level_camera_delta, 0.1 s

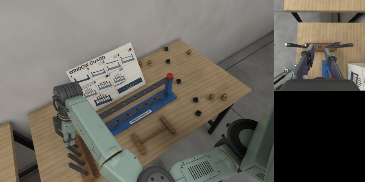R -341 608 240, -36 90 -23, -53 0 85, 32. Base. Camera 874, -8 80 60, 100 9 0

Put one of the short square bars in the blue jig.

R496511498 B500500500
